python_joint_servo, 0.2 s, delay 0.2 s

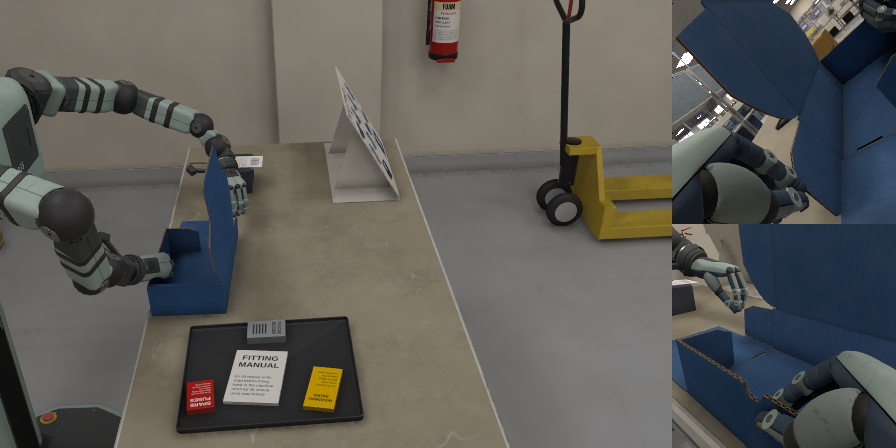R joints 93 32 20 119 -41 20 -49, 379 -29 59, -17 72 -67, 95 29 7, 0, tips 18 36 103, 17 46 104, 7 45 104, -10 39 101. L joints 58 55 104 75 31 -35 -127, 536 214 63, 10 -42 -90, -43 80 -42, 0, tips 13 -37 105, 18 -46 106, 3 -41 105, -10 -42 102. Torso joints 827. Base. Camera 747 -1431 975, 3 86 -50, 100 -4 -1
right.servo_j([1.629, 0.561, 0.350, 2.079, -0.722, 0.341, -0.861])
right.gripper.move(0.000)
right.move_thumb(0.018, 0.036, 0.103)
right.move_index(0.017, 0.046, 0.104)
right.move_middle(0.007, 0.045, 0.104)
right.move_ring(-0.010, 0.039, 0.101)
left.servo_j([1.015, 0.967, 1.811, 1.308, 0.545, -0.612, -2.217])
left.gripper.move(0.000)
left.move_thumb(0.013, -0.037, 0.105)
left.move_index(0.018, -0.046, 0.106)
left.move_middle(0.003, -0.041, 0.105)
left.move_ring(-0.010, -0.042, 0.102)
torso.move(0.827)
base.move(0.000, 0.000, 0.000)

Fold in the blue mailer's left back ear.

right.servo_j([1.619, 0.553, 0.350, 2.077, -0.712, 0.349, -0.858])
right.move_thumb(0.019, 0.071, 0.079)
right.move_index(0.017, 0.026, 0.093)
right.move_middle(0.004, 0.032, 0.098)
right.move_ring(-0.009, 0.036, 0.099)
left.servo_j([0.978, 0.903, 1.834, 1.292, 0.465, -0.575, -2.155])
left.move_thumb(0.013, -0.041, 0.104)
left.move_index(0.017, -0.044, 0.105)
